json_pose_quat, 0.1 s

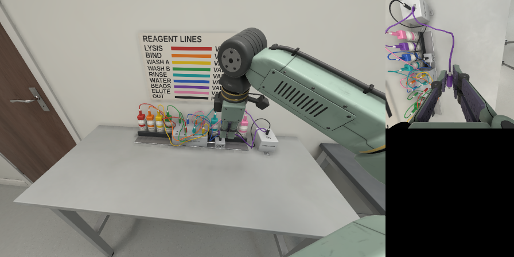R 626 -65 1086, 28 -5 -96, -96 6 -29, 13. Base. Head 6 36. Camera 243 9 1364, 81 8 -58, 10 -100 0
{"arm": {"position": [0.626, -0.065, 1.086], "rotation": [0.088, -0.674, 0.724, -0.116], "gripper": 0.013}, "base": [0.000, 0.000, 0.000], "head": [0.100, 0.621]}

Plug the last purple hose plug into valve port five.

{"arm": {"position": [0.636, -0.024, 1.080], "rotation": [0.122, -0.754, 0.619, -0.184], "gripper": 0.000}, "head": [0.099, 0.623]}
